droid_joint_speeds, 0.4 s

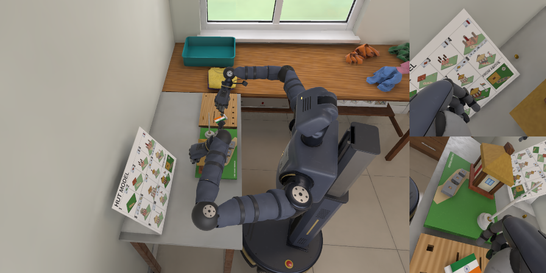R joints 81 70 -83 87 122 -76 -72, 497 -350 94, 0 0 -100, 10 100 0, 37, tips 15 11 124, 15 82 125, 6 44 74, -10 40 66, -22 39 59. L joints 105 37 -88 122 68 -94 92, 483 98 209, 0 0 -100, -99 -13 0, 27, tips 14 -17 124, 15 -76 126, 6 -43 74, -10 -40 66, -21 -40 59. Torso joints 574. Base. Camera 201 717 1187, 24 -59 -77, -94 -33 -4

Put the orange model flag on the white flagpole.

[-0.08, -0.21, 0.03, -0.35, 0.04, -0.46, -0.74, 0.62, 0.000, 0.000, 0.000, 0.000, 0.000, 0.000, 0.000, 0.000, 0.000, 0.000, 0.000, 0.000, 0.000, 0.000, 0.000, 0.00, 0.00, 0.00, 0.00, 0.00, 0.00, 0.00, 0.71, 0.000, 0.000, 0.000, 0.000, 0.000, 0.000, 0.000, 0.000, 0.000, 0.000, 0.000, 0.000, 0.000, 0.000, 0.000, 0.000, 0.000, 0.000, 0.000]
